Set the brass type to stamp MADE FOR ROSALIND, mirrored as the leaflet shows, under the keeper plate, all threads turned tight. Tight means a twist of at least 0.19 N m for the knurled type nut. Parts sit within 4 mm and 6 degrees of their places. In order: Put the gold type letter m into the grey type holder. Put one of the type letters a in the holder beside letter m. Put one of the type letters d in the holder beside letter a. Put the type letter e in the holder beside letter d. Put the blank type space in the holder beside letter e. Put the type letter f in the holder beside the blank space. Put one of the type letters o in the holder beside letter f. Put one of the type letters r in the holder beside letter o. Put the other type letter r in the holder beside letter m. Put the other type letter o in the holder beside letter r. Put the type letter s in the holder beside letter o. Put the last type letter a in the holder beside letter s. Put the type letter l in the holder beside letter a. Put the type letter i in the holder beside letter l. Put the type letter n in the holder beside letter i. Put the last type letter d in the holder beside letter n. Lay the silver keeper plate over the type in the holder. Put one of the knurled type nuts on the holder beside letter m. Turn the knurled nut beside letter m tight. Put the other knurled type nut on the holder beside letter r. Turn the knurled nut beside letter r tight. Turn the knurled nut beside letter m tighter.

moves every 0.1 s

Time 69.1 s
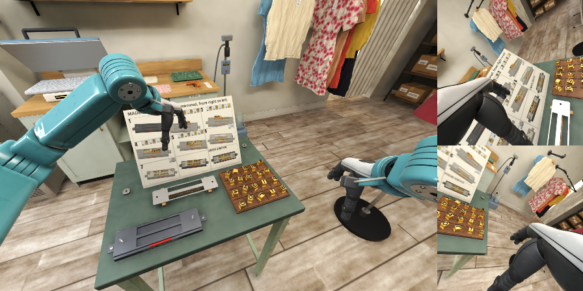C538 R573589312500600500527500596096t515488623i521606624m504606625e623563247 L466576354500600500473500404096t515512623i521394624m504394625e400563304 E517539

hold
B500501504
B500504515
B499509529
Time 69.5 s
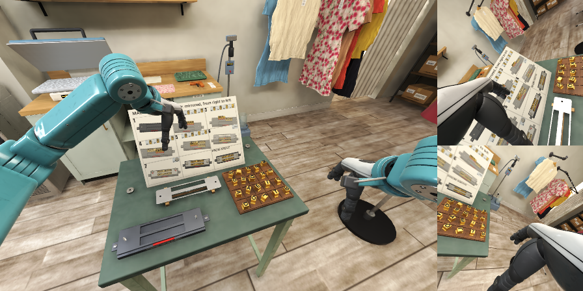C538 R573590312500600500527500596096t515488623i521606624m504606625e623563245 L465576354500600500473500404096t515512623i521394624m504394625e401563306 E517539

B498513542
B498516553
B497518562
B497519568
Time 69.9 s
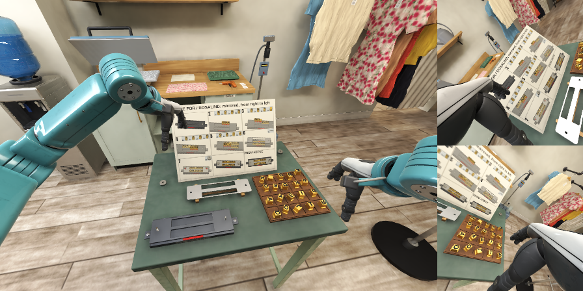C538 R573590312500600500527500596096t515488623i521606624m504606625e625563243 L465576354500600500473500404096t515512623i521394624m504394625e403563307 E517539

B497520570
B497521570
B497520567
B497517560
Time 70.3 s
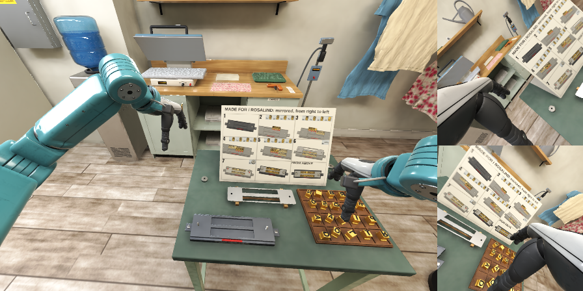C538 R573589312500600500527500596096t515488623i521606624m504606625e625563244 L466576354500600500473500404096t515512623i521394624m504394625e404563306 E517539

B498514551
B499511540
B499508527
B499504513
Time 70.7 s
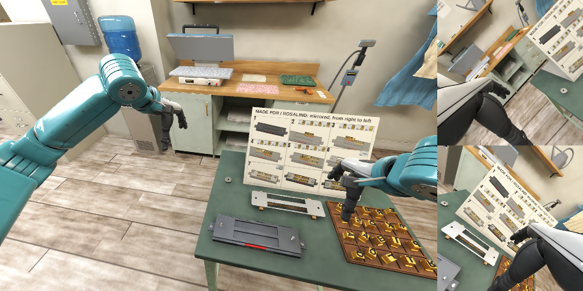C538 R573589312500600500527500596096t515488623i521606624m504606625e624563246 L466576354500600500473500404096t515512623i521394624m504394625e401563305 E517539

hold
hold
hold
hold
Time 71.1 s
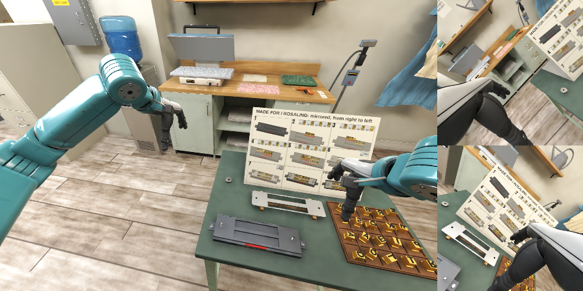C538 R573589312500600500527500596096t515488623i521606624m504606625e623563247 L466576354500600500473500404096t515512623i521394624m504394625e400563304 E517539

hold
hold
hold
E489503
E465509
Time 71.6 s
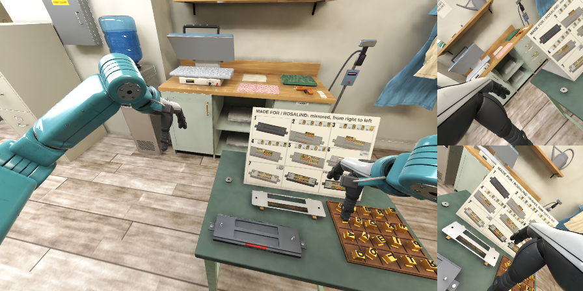C538 R572589312500600500526500596096t515488623i521606624m504606625e623563248 L464576353500600500474500404096t515512623i521394624m504394625e399563303 E516539

E432516
E401524
E378529
E368532
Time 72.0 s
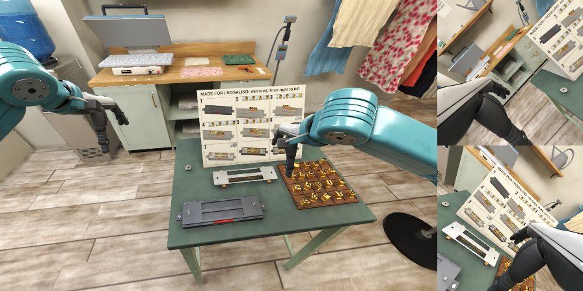C544 R536587333500600500489500599096t515488623i521606624m504606625e607561292 L421574332500600500511500401096t515512623i521394624m504394625e379561261 E495544

E373531
E392526
E423519
hold
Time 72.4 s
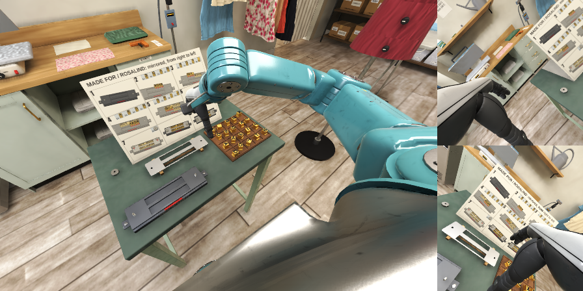C551 R482585339500600500442500582096t515488623i521606624m504606625e564558337 L381572282500600500557500418096t515512623i521394624m504394625e378559200 E466551

hold
hold
hold
hold
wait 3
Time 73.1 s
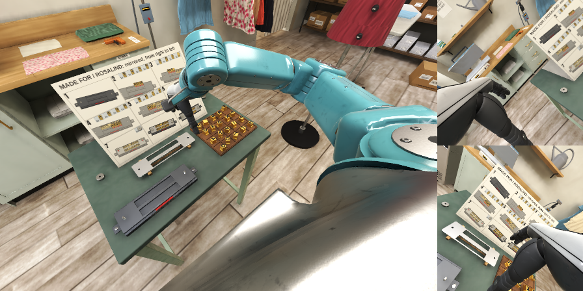C552 R475585337500600500437500578096t515488623i522605624m504606625e557558341 L378571274500600500563500422096t515512623i521394624m504394625e381559192 E462552

Ri501500500
Rm501500500
Ri502500500m502500500
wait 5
R501501502500501500500t500504501i500493501m500496500 L500499500
R502502505500504500500t500509501i500487501m500490500 L499498499
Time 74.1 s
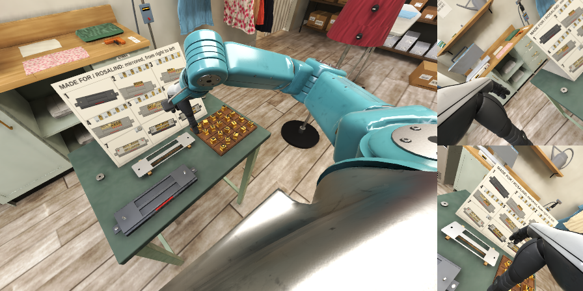C552 R475585338500600500438500579096t515490624i523600625m506604625e557558341 L378571274500600500563500422096t515512623i521394624m504394625e381558192 E462552

R506506512500509500500t500511501i501486501m500488500 L498494498
R509509519500513500500t500513500i501489500m500488500 L497491497
R512511525500516500500t500512500i500489500m500488500 L495488497
R513513527500518500500t500512500i500489500m501488500 L494485496
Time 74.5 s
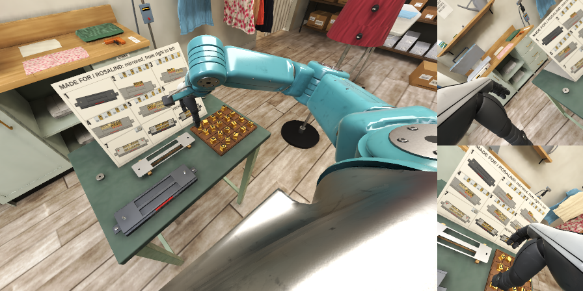C552 R479589347500600499456500590065t515506624i524584626m506588625e559559340 L377567273500600500562500422096t515512623i521394624m504394625e380557192 E462552

R513513527500519500500t500513500i500489500m501488500 L494484496
R513513527501519500500t500511500i500488500m500488500 L494484495
R513513528501519500500t500510500i500488500m500488500 L494484495
R513512528500519500500t500509500i500494500m500489500 L494484495
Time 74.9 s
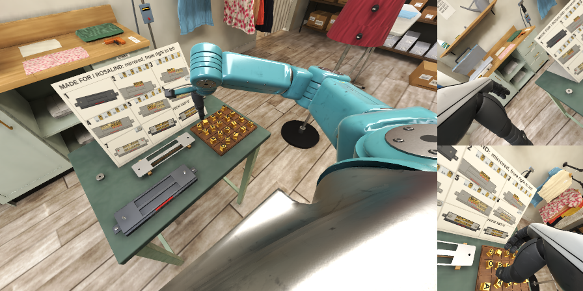C552 R484595359500600500483500599036t515520625i524569626m507572625e561561339 L374560271500600500563500422096t515512623i521394624m504394625e379554193 E462552

R513512527500519500500t500508500i500496500m500495500 L495484496
R513513527501519500500t500503500m500497500 L495484496
R513513527501519500500e496501500 L494484496
R513513527500519500500t500504499i500497499m500496499 L494484496e498487497
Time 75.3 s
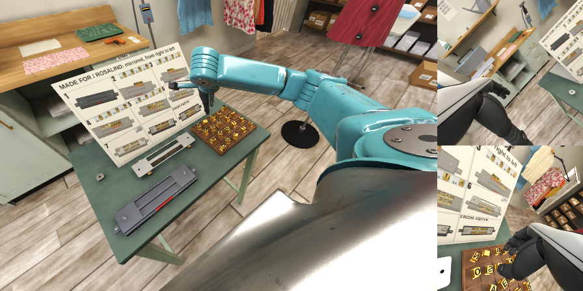C552 R490600371500600500512500599028t515525624i524567626m507568625e560563339 L372553269500600500562500422096t515512623i521394624m504394625e379550193 E462552

R513512528500519500500t500502500i500500499m500499500 L494484495e498484495
R513513528500519499500i500501500 L494484495e499487497
R513512527501519500500 L494484496e500490501
R512513527501518500500m500501500 L494485496e499488498
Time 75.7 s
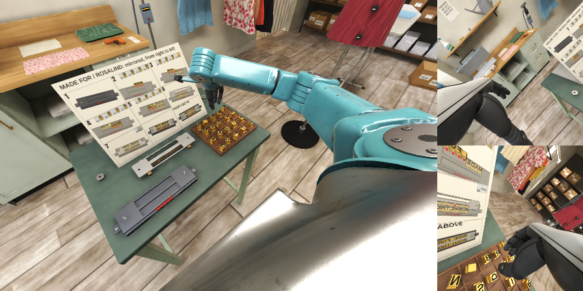C552 R495606383500600500540500592026t515526624i524568625m507567625e556564339 L369546267500600500562500422096t515512623i521394624m504394625e378545192 E462552

R513513527501518500500 L495484495e499486496
R513513527500519500500 L494484495e500488498
R513511528501519500500 L494484496e500489500
R512512526501518500500 L494484496e500490499
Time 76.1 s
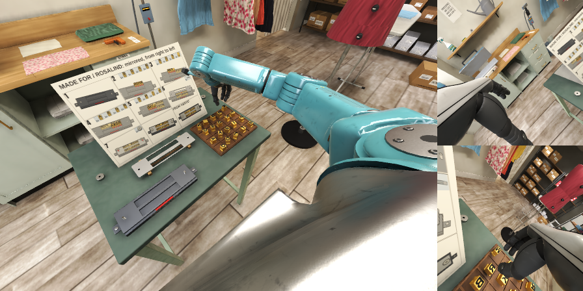C552 R501611395500600500564500577026t515526625i524568625m507567625e550565339 L367538265500600500563500422096t515512623i521394624m504394625e378538191 E462552

R510511523501516500500 L494484496e501486498
R508508519501512500500 L494484495
R505505510501507500500 L495484494
R502504504500503500500 L495486496e501489500
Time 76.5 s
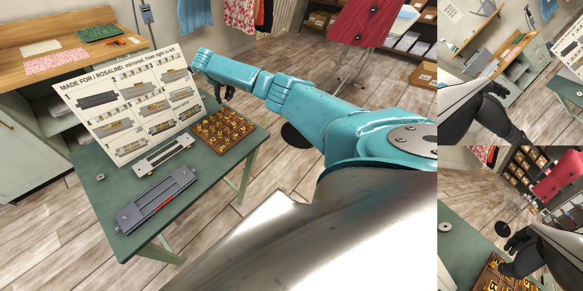C552 R504615402500600500575500566026t515526625i524568625m507567625e542565339 L364533263500600500563500422096t515512623i521394624m504394625e378535192 E462552

R500503502e499502501 L495487498e501488499
R500503500 L496489497e501490497
L498493497e500494500
R500500501 L499495499
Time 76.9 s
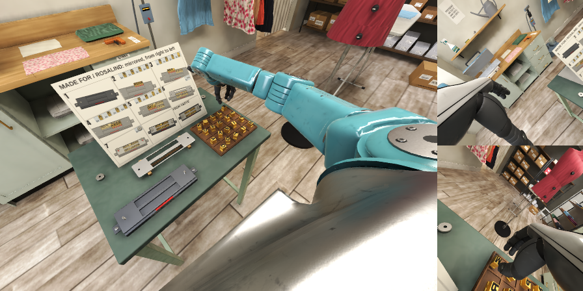C552 R504615402500600500575500566026t515526625i524568625m507567625e542565339 L363528262500600500562500422096t515512623i521394624m504394625e379529191 E462552

hold
hold
hold
hold
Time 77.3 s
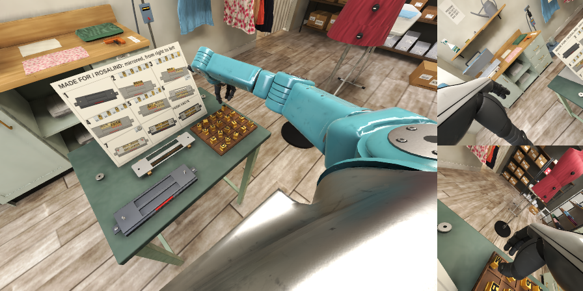C552 R504615402500600500575500566026t515526625i524568625m507567625e542565339 L363527262500600500562500422096t515512623i521394624m504394625e379529191 E462552

R500504500
R500508500500501499500
R501514500
R501517501500501500500
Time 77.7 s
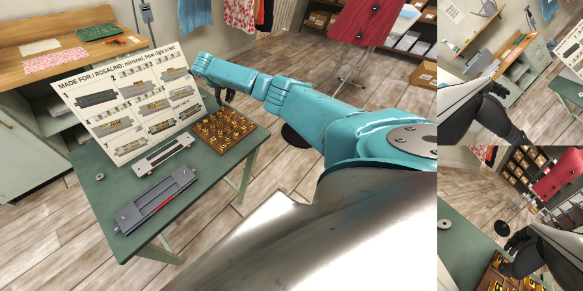C552 R504619402501600500576500565026t515526625i524568625m507567625e541566339 L363527262500600500563500422096t515512623i521394624m504394625e379529191 E462552

R501516501
R500512500t500503500i500497500m500497500
R500508500t500506500i500495500m500495500
R500505500i500494500m500495500
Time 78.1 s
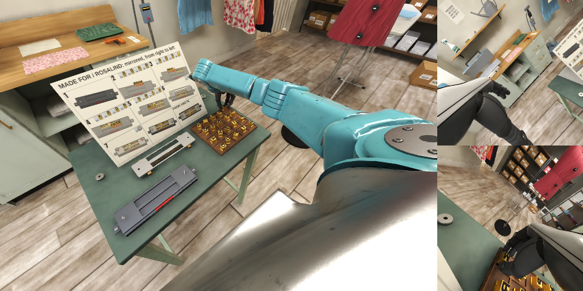C552 R504624402500600500576500565019t515530625i524564626m507564625e540568338 L363527262500600500563500422096t515512623i521394624m504394625e379529191 E462552

Rt500505500i500494500m500495500
Rt500505500i500494500m500495500
Rt500502499i500498499m500499499
Rt500507497i499498498m500498498
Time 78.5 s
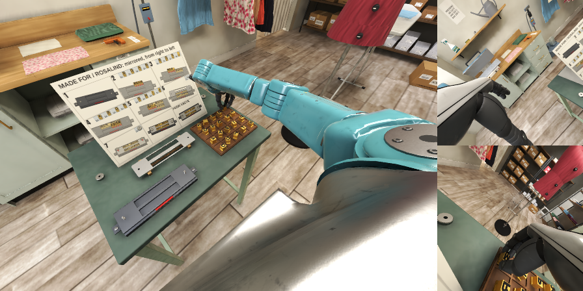C552 R504624402500600500576500565015t515531625i524561626m507562625e540569338 L363527262500600500563500422096t515512623i521394624m504394625e379529191 E462552

Rt501511496i499496498m499497498
R500496500t501511497
R500491500i499495499m500495499
R500483500m500495498
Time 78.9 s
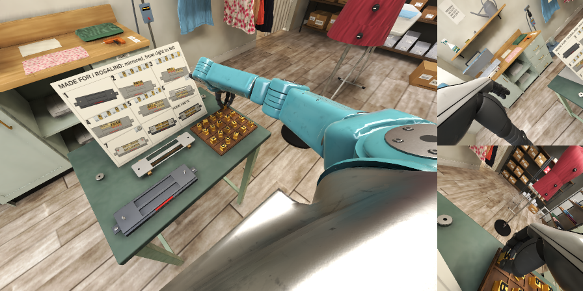C552 R504622402500600500576500565014t515533624i524561625m506562625e541568338 L363527262500600500563500422096t515512623i521394624m504394625e379529191 E462552

R499478498500497500500
R496481493500489500500
R493489486500480500500e526496500
R490496480499470500500
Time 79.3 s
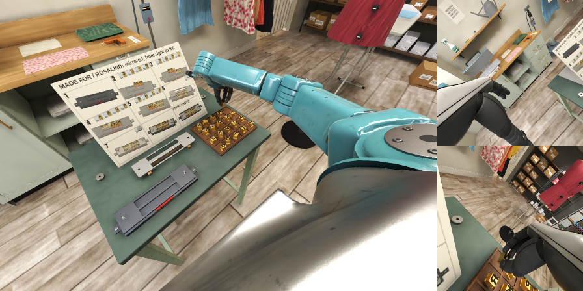C552 R502616398500600500560500580014t515533624i524561625m506562625e548567339 L363528262500600500562500422096t515512623i521394624m504394625e379530191 E462552

R488499475498462501500 L500500499
R487501473498459501500
R486500473499459500500
R485500473499458500500
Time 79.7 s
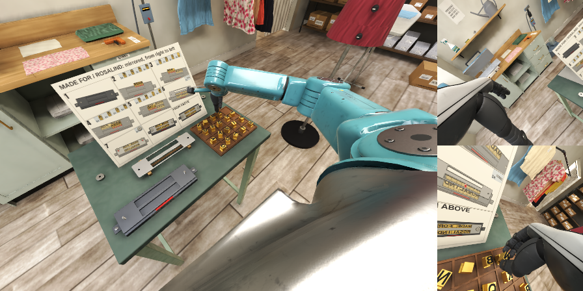C552 R496616386501600499504501600014t515533624i524561625m506561625e563566337 L363528262500600500562500422096t515512623i521394624m504394625e379530190 E462552

R485500472498458500500e527490496
R486500472498458500500
R486500473498458500500
R486500473498458500500
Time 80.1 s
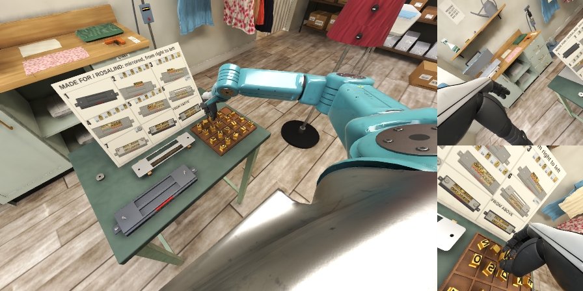C552 R491616374503600497444504583014t515533624i524561625m506561625e573563336 L363528262500600500563500422096t515512623i521394624m504394625e379530190 E462552

R485500473498458500500
R485500473498458500500
R485500473499458500500
R485500473499459499500
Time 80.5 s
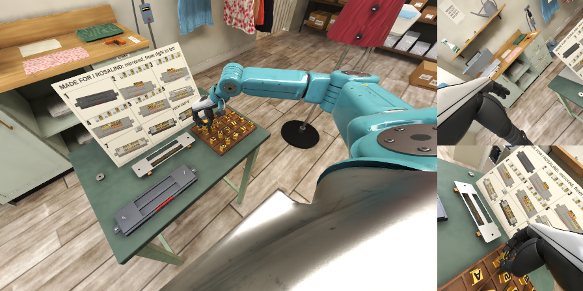C552 R485616362506600499406506535014t515533624i524561625m506561625e575561335 L363528262500600500563500422096t515512623i521394624m504394625e379530190 E462552

R485499473499459499500
R485499473499458499500
R485500473500458499500
R485500473500458499500e473503507
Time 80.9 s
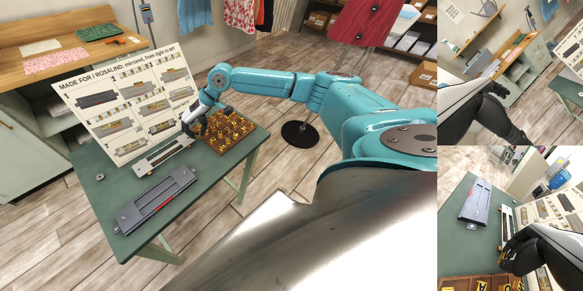C552 R479616350507600503404508473014t515533624i524561625m506561625e567563337 L363528262500600500563500422096t515512623i521394624m504394625e379530190 E462552

R486500473500458499500e470502507
R486500473500458499500
R486500472501459499500
R486500472501459499500
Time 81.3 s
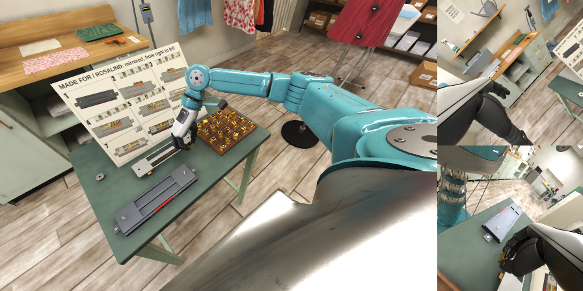C552 R473616338505600508438509422014t515533624i524561625m506561625e553564339 L363528262500600500563500422096t515512623i521394624m504394625e379529190 E462552

R486500472501458499500
R486499472501458499500
R486500472501459499500
R487500473501459500500e460496494
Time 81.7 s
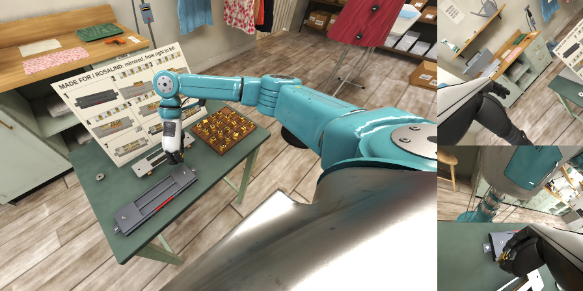C552 R467616326500599511496511401014t515533624i524561625m506561625e536565338 L363528262500600500563500422096t515512623i521394624m504394625e379529190 E462552

R487500473501459500500e461495492
R487499473502459500500e461496490
R487500473502460501500e463496489
R488500477501466501500e469493490
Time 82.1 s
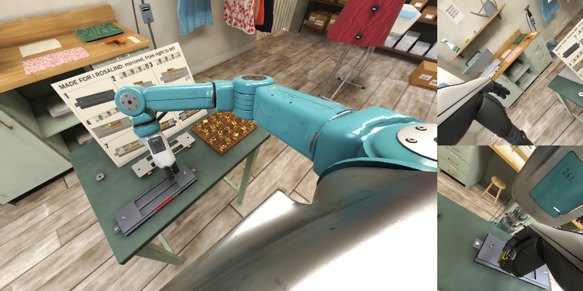C552 R461616314493599511553513416014t515533624i524561625m506561625e519563334 L363528262500600500563500422096t515512623i521394624m504394625e379529190 E462552

R491500482500473500500e476489492
R495500490500484500500e485491495
R498501496500493500500
R500502499
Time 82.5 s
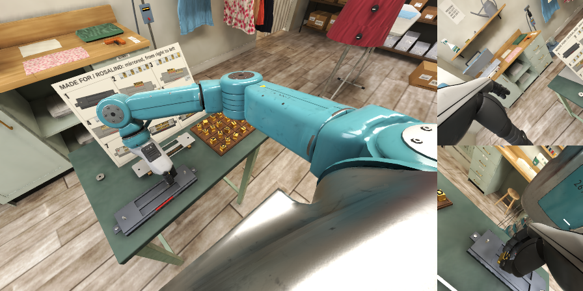C552 R459616310491599509570513429014t515533624i524561625m506561625e512561332 L363528262500600500563500422096t515512623i521394624m504394625e379530190 E462552

R500503500
hold
R500502500 L500500500
hold
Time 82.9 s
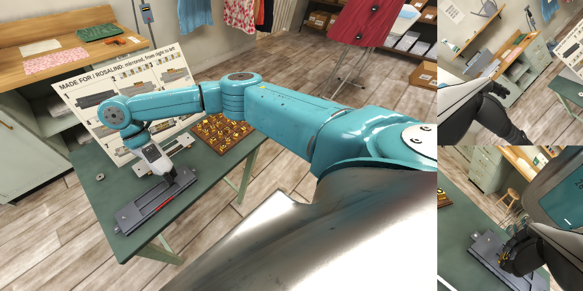C552 R459617310491599509569513429014t515533624i524561625m506561625e512561331 L363528262500600500563500422096t515512623i521394624m504394625e379530190 E462552

hold
hold
R500503500499501499500
R499506500498502497500
R499508500
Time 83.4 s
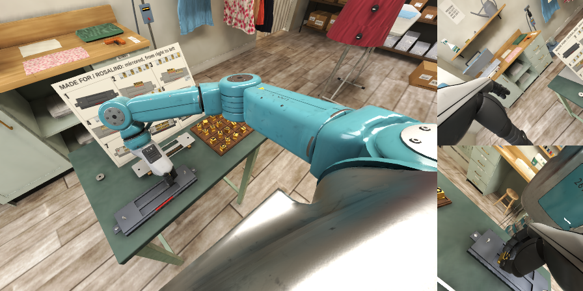C552 R459619310493599508569511428014t515533624i524561625m506561625e511562331 L363528262500600500563500422096t515512623i521394624m504394625e379530190 E462552

R500508500
R501508500
R501506500
R501504500
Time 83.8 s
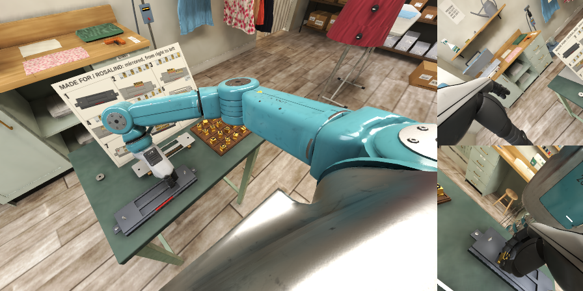C552 R459622310493599508568510428014t515533624i524561625m506561625e511564330 L363528262500600500563500422096t515512623i521394624m504394625e379530190 E462552

R502502499
R501501500497500497500
R500502503494500494500e490497495
R499502503493500493500
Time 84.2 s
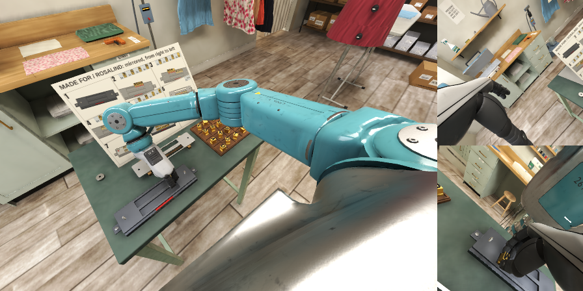C552 R460623310498600503569504427014t515533624i524561625m506561625e509564329 L363528262500600500563500422096t515512623i521394624m504394625e379530190 E462552

R499502503494500494500e488496494
R499501502
R500500501499500499500
hold
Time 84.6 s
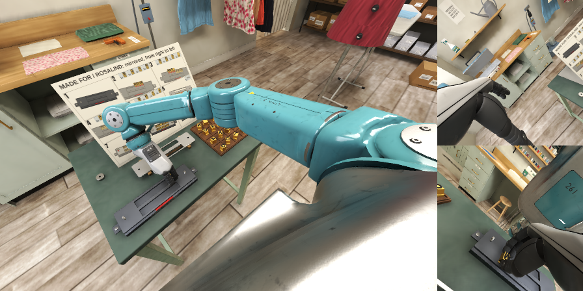C552 R460623311503600498568496427014t515533624i524561625m506561625e506562327 L363528262500600500563500422096t515512623i521394624m504394625e379529190 E462552

hold
Rt501507498i499496499m500497499
R500501500t500502500i500499500m500499500
Rt500499500i500501500m500501500
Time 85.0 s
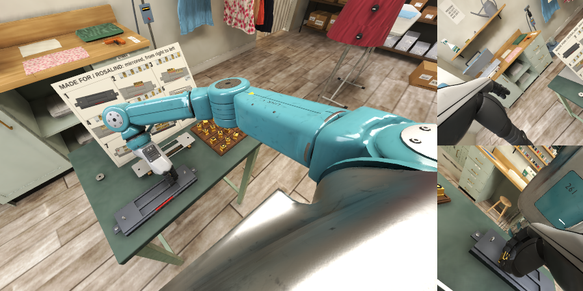C552 R460623311503600498568496427015t515532624i524562626m506562625e506562327 L363528262500600500563500422096t515512623i521394624m504394625e379530190 E462552

R500499500t500499500i500501500m500501500
R500495500t500498500i500502500m500502500
R500491501t500501500i500499500m500499500
R501485502500502500500t500498500i500502500m500502500e504488506
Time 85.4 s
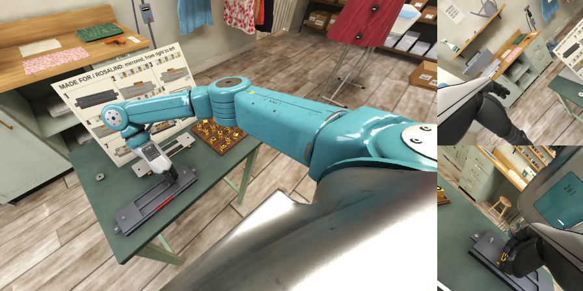C552 R460622311503600498569496427018t515530624i524563626m506563625e506562327 L363528262500600500563500422096t515512623i521394624m504394625e379530190 E462552

R504481505500506500500t500496500i500504500m500504500e509483511
R511485514500516500500e523489516
R519494523500527501500e538496521
R525499529500535501500e551498523
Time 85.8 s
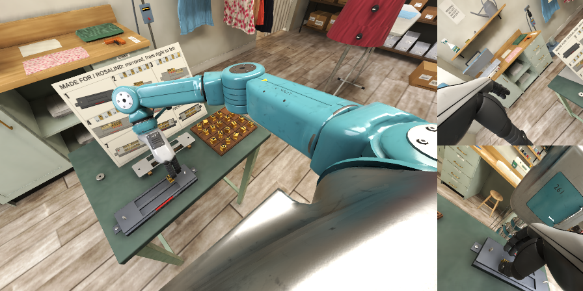C552 R464616317502600498550497413025t515527624i524567626m506567625e516557334 L363528262500600500562500422096t515512623i521394624m504394625e379530190 E462552

R528500532501539500500e558503519
R528500534501541500500
R529501535501541501500
R529501534500541501500
